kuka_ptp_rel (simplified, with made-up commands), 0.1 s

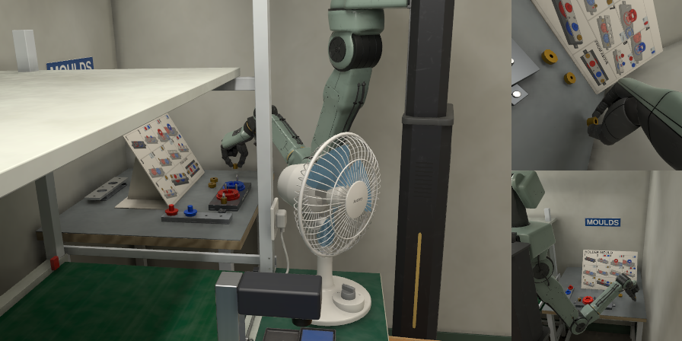R joints 40 17 104 16 -76 -53, 587 -353 850, 13 -40 -91, 99 15 7, 5, tips 19 38 148, 21 71 150, 8 53 82, -13 49 73. Torso joints 581. Base. Camera -149 1437 1371, 33 -90 -27, -94 -33 -3

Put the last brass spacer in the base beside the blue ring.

PTP_REL {A1 -1.78, A2 -2.38, A3 5.01, A4 -1.37, A5 -2.22, A6 2.07}
GRIP(0.0)
